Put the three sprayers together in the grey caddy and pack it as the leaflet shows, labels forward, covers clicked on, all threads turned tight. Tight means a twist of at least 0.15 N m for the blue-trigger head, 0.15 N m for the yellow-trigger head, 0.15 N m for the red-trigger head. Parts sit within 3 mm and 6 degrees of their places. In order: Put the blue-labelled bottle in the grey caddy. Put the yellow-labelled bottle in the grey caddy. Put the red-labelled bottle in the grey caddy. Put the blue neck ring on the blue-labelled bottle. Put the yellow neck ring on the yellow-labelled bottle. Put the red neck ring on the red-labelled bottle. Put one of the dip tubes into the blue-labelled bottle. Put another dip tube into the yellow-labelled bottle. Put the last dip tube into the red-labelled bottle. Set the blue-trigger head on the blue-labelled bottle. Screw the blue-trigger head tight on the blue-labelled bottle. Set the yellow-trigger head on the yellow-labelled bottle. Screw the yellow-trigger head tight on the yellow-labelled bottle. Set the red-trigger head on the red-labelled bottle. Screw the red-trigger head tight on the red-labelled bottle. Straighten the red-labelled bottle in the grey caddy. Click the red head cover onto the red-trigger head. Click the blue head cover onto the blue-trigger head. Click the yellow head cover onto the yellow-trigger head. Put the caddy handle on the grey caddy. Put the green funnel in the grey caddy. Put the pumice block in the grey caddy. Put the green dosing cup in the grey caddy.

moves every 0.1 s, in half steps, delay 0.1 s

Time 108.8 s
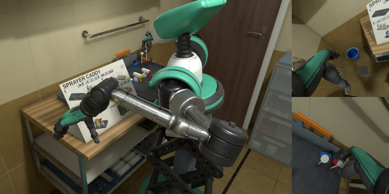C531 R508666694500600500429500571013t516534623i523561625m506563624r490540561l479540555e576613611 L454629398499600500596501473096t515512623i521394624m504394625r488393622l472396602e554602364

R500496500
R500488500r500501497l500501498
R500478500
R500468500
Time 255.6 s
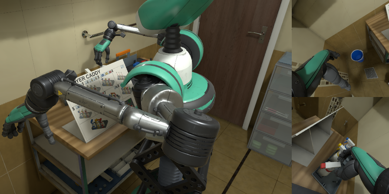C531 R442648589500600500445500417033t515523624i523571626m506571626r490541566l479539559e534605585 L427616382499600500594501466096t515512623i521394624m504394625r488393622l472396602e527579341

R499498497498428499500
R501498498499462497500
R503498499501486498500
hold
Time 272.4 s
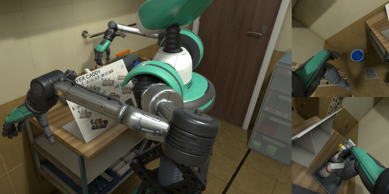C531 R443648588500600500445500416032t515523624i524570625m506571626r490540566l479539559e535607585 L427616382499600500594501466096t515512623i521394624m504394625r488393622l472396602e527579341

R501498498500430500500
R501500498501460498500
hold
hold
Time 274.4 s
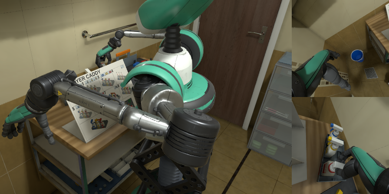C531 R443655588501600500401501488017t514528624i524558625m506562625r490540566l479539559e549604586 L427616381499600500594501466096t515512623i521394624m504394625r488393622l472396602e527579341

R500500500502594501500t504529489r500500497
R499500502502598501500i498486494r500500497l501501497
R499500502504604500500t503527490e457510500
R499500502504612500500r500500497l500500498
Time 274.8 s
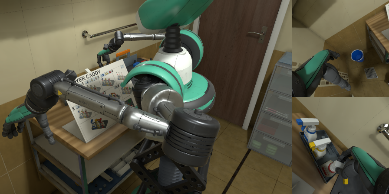C531 R443655588500600499416501554015t515531624i524558625m506562625r490540562l480540555e550604586 L427616382499600500594501465096t515512623i521394624m504394625r488393622l472396602e527579341

R498500499503616499500i497487495r500500497l500500498
R498500499503616499500
R500498500504608497500r499501497l500501498e403522479
R500498500504594497500
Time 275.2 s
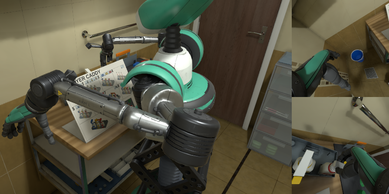C531 R443656588499600499482501598015t515530624i524558625m506562625r491540559l479540553e535609585 L427616382499600500594501466096t515512623i521394624m504394625r488393622l472396602e527578341

R501498498502560496500
Rr500501498l500501499
R503498499501506498500
R502498501
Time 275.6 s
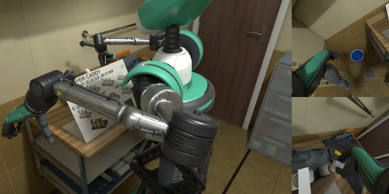C531 R443656588500600500517500598015t515531624i524559625m506562625r490541557l479541552e523611581 L427616382499600500594501466096t515512623i521394624m504394625r488393622l472396602e527579341

hold
Rr500502499
hold
R500498500500496500500t502515495i498492497m500492497r500501500
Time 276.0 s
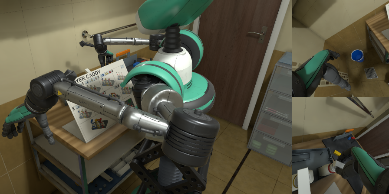C531 R443656588500600500518500598015t515531624i524559625m506562625r490543556l478541551e522611581 L427616382499600500594501466096t515512623i521394624m504394625r488393622l472396602e527579341

R500496500500490500500t500501500i500499500m500499500r500499500
R500492500500484500500t500499500i500501500m500501500
R500486500500480500500t500499500i500501500m500502500r500499500
R500478500500478500500t500499500i500502500m500502500
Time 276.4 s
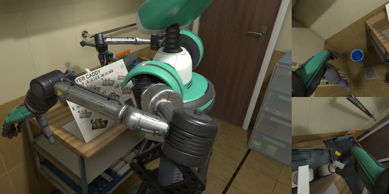C531 R443655588500600500510500600019t515528625i524560626m506563626r490542556l478541551e524611582 L427616382499600500594501465096t515512623i521394624m504394625r488393622l472396602e527579341

R500466500500474500500t500498500i500502500m500503500
R500466500500462500500t500493500i500510500m500507500r500498502l500499502
R500480500498448499500t500495500i500509500m500505500r500499506l500498505e546478515
R502496501498430499500r500499505l500499504
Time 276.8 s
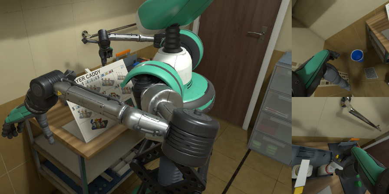C531 R443649588500600500486500599029t515524625i524566626m506569626r490541557l478541552e529608584 L427616382499600500594501465096t515512623i521394624m504394625r488393622l472396602e527579341

R502500501497408501500
R503502499497390501500r500500502l500500502
R503500499497384501500r500500502
R500500500497388501500
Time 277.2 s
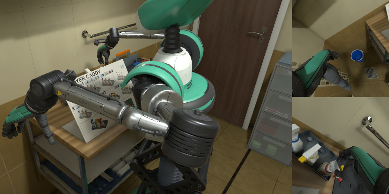C531 R443649588501600500426500567033t515523624i524571626m506570626r490540562l478540556e544604587 L427616382499600500594501465096t515512623i521394624m504394625r488393622l472396602e527579341

R499498502496396503500r500500502l501500502
R499498502496402503500r500500502
R499500502496404503500
R500500500497402501500r500500502l500500501
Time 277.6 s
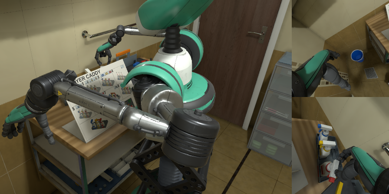C531 R443648588501600501400501500033t515523624i524571626m506570626r490540565l479540558e552603587 L427616382499600500594501466096t515512623i521394624m504394625r488393622l472396602e527579341

R500500500496398500500l500499501e446512499
R498500499496392500500
R498498499497386501500
R499500497497384501500
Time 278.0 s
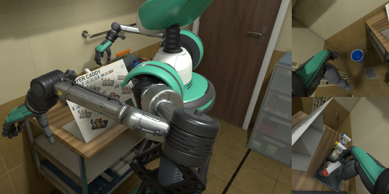C531 R443648588500600501427500432033t515523624i524571626m506570626r490540566l479539560e541605586 L427616382499600500594501466096t515512623i521394624m504394625r488393622l472396602e527579341

R499498497498396499500
R501500498498416499500t500501500
R501498498499444497500
hold
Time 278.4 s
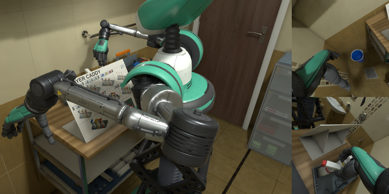C531 R443648588498600500487499401032t515523624i524571626m506570626r490540566l479539560e520607581 L427616382499600500594501466096t515512623i521394624m504394625r488393622l472396602e527579341

hold
R502502501501500498500
hold
Rt500501500i500499500m500499500
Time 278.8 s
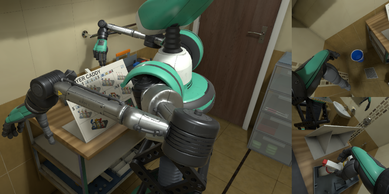C531 R443648588500600500492500400032t515523624i524571626m506570626r490540566l479539560e516607579 L427616382499600500594501466096t515512623i521394624m504394625r488393622l472396602e527579341

R500510500500490500500t500505500i500494500m500494500e488494496
R502526501500474500500
R500530500500474500500t500505500i500494500m500494500
R500528500t500505500i500494500m500494500
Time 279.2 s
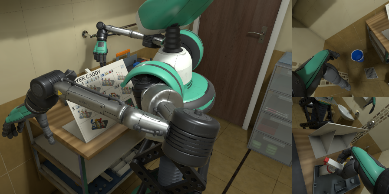C531 R443652588500600500504500400023t515528624i524565626m506565626r490540566l479539560e513606578 L427616381499600500594501466096t515512623i521394624m504394625r488393622l472396602e527579341

R500516500t500504500i500494500m500494500
R502506501500500500500t500499500i500494500m500499500
Rt501509497i499495498m500496497r500500499
Rt503524492i498490496m500490495r500500497l500501498
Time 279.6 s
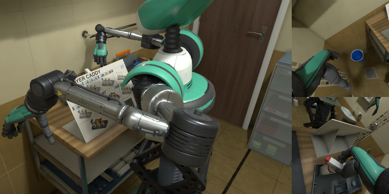C531 R443654588500600500507500400018t515528625i524560626m506561626r490540566l479539560e511607577 L427616381499600500594501465096t515512623i521394624m504394625r488393622l472396602e527579341

Rt505536484i497485493m499484492l501500497
R500502500t504536484i497483493m499484492r500500497l501501497
R500504500i497482493m499483492r500500497l501501497
R500506500
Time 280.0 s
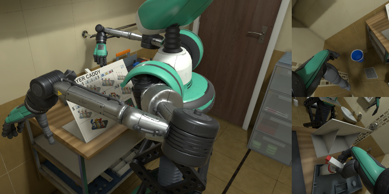C531 R443655588500600500507500400014t515532624i524561625m505561625r491540563l479539557e512608577 L427616382499600500594501465096t515512623i521394624m504394625r488393622l472396602e527579341

R500508500500514500500r500500497l500500498
R499508502500536500500r499500497l500500498
R501508503501552498500
R501508503501556498500r500501497l500501498
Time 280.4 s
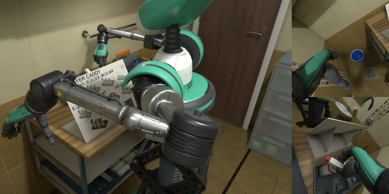C531 R443655588500600500490500400014t514532624i524560625m505561625r490540559l479540554e515608579 L427616381499600500594501465096t515512623i521394624m504394625r488393622l472396602e527579341

R501508503500558500500
R501508503500558500500
R501508503500558500500r499501499l500501499e568496517
R501508503500558500500e567490515
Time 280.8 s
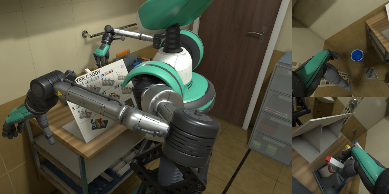C531 R443655588500600500452500412014t514532624i524560625m505561625r490541557l479541552e528610583 L427616381499600500594501466096t515512623i521394624m504394625r488393622l472396602e527579341

R501508503500544500500e549490510
R502508501500522500500t506534484r500502499l500500499
hold
hold
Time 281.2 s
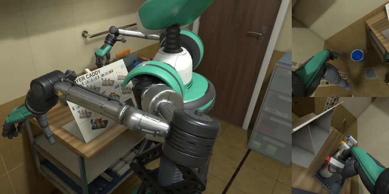C531 R443655588500600500432500427014t514532624i524560625m505561625r490543556l478542551e537608585 L427616381499600500594501466096t515512623i521394624m504394625r488393622l472396602e527579341

R501508503500514500500
R501508503501526498500
R501508503501532498500
R501508503501530498500i496481492
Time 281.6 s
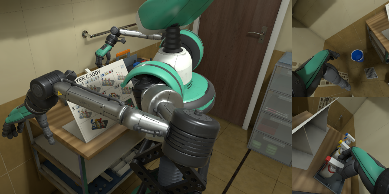C531 R443655588500600500424500436014t515532624i524560625m505561625r490543556l478542551e540607586 L427616381499600500594501465096t515512623i521394624m504394625r488393622l472396602e527579341

R501508503500526500500
R501508503500522500500
hold
R502508501
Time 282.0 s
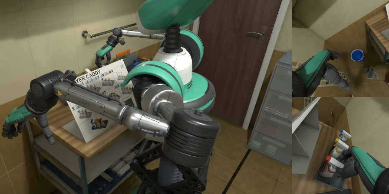C531 R443655588499600500414499450014t515532624i524561625m505561625r490543556l478542551e544606586 L427616381499600500594501466096t515512623i521394624m504394625r488393622l472396602e527579341

R502508501501502498500
hold
R501508503
hold
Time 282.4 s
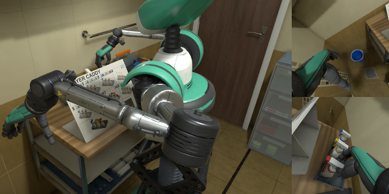C531 R443655588500600500413500450014t515532624i523561625m505561625r490543556l478542551e545606586 L427616381499600500594501466096t515512623i521394624m504394625r488393622l472396602e527579341

R501506503500498500500
R501502503500494500500
hold
R501500503
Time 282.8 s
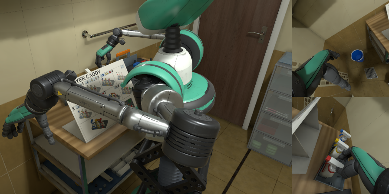C531 R443655588499600500414499448014t515532624i523561625m505560625r490543556l478542551e544606586 L427616381499600500594501466096t515512623i521394624m504394625r488393622l472396602e527579341

R502500501501502498500
R502500501501508498500
R500500500500518500500
R500500500500528500500
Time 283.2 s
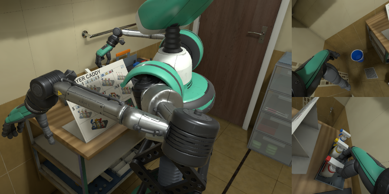C531 R443655588500600500413500451014t514532624i523560625m505561625r490543556l478542551e545606586 L427616381499600500594501466096t515512623i521394624m504394625r488393622l472396602e527579341

R502502501500532500500
R500502500500528500500
R499502502500518500500
hold
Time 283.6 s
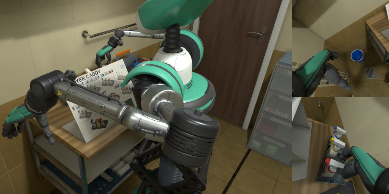C531 R443655588500600499405499470014t511532624i523559625m505562625r490543556l478542551e548605586 L427616381499600500594501466096t515512623i521394624m504394625r488393622l472396602e527579341

hold
hold
R502500501501508498500
R502500501501514498500t510535484i497484493m500481491
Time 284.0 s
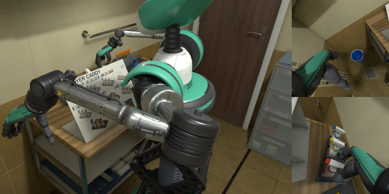C531 R443655588500600499404499471014t511532624i523558625m505562625r490543556l478542551e549605586 L427616381499600500594501465096t515512623i521394624m504394625r488393622l472396602e527579341

R501500503500512500500
hold
Rt512535484
R499502502
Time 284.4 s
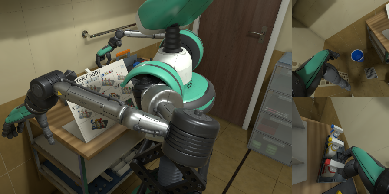C531 R443655588500600499403499477014t510532624i523558625m504562626r490543556l478542551e550604586 L427616381499600500594501466096t515512623i521394624m504394625r488393622l472396602e527579341

R499502502500500500500
R501502503500488500500
R502502501500476500500t513535483
R500502500501470498500
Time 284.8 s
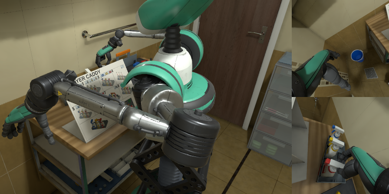C531 R443655588499600500404499471014t511531624i523559625m504562625r490543556l478542551e549605586 L427616381499600500594501466096t515512623i521394624m504394625r488393622l472396602e527579341

R500502500501468498500
R500504500500474500500
R500506500500482500500
R500506500500484500500t507535484i498481492m501484492
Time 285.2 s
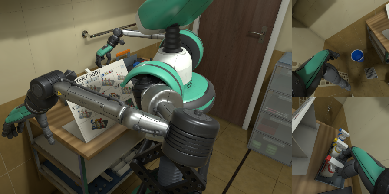C531 R443655588499600500412500452014t516532624i523561625m504560625r490543556l478542551e546606586 L427616381499600500594501465096t515512623i521394624m504394625r488393622l472396602e527579341

R500506500498484499500
R500504500498490499500t503534484i497479492
R500504500
hold
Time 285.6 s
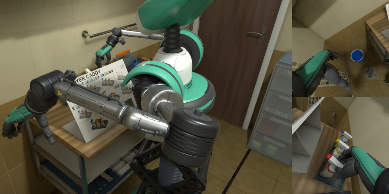C531 R443655588499600499417499445014t518532624i522562626m504559625r490543556l478542551e543607586 L427616381499600500594501466096t515512623i521394624m504394625r488393622l472396602e527579341

hold
R502506501501496498500t502534484m501486493
R501508503501494498500
R501508503501494498500t501534484i500479491
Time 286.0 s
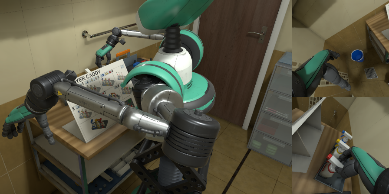C531 R443655588500600500418499443013t518532624i521562626m505559625r490543556l478542551e543607586 L427616381499600500594501466096t515512623i521394624m504394625r488393622l472396602e527579341

R502508501500494500500
Rt500534484
hold
hold
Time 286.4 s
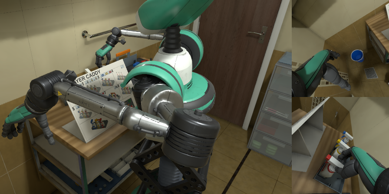C531 R443655588499600500420499441014t517532624i525561625m506560625r490543556l478542551e542608586 L427616381499600500594501466096t515512623i521394624m504394625r488393622l472396602e527579341

R502508501501492498500
R502508501501484498500
hold
hold
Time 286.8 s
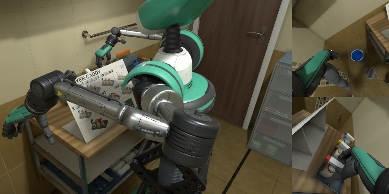C531 R443655588499600500424499435014t516532624i525561625m506560625r490543556l478542551e541608586 L427616381499600500594501466096t515512623i521394624m504394625r488393622l472396602e527579341

R501508503
Rt501534485
hold
R501504503500502500500
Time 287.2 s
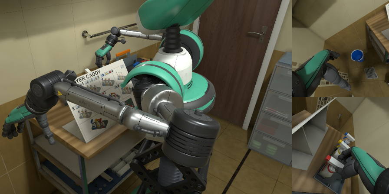C531 R443655588499600500424499435014t516532624i525561625m506560625r490543556l478542551e540608586 L427616381499600500594501466096t515512623i521394624m504394625r488393622l472396602e527579341

R501502503501506498500
R501502503501508498500
R500500500498508499500e506492501
R501500498498508499500
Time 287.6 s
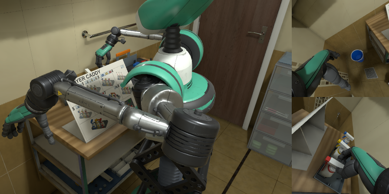C531 R443655588500600500421500438014t514531624i525560625m506560625r490543556l478542551e541608586 L427616381499600500594501465096t515512623i521394624m504394625r488393622l472396602e527579341

R500500500500510500500
R500500500502518501500
R500502500500528500500t504535484i496483493
R500502500500530500500
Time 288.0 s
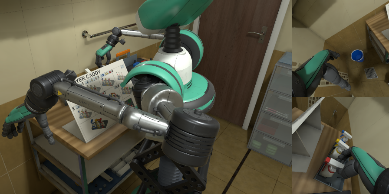C531 R443655588500600500415500447014t513531624i525559625m506561625r490543556l478542551e543606586 L427616382499600500594501466096t515512623i521394624m504394625r488393622l472396602e527579341

R500502500500528500500
R502500501500518500500t508535484m499482491
hold
hold
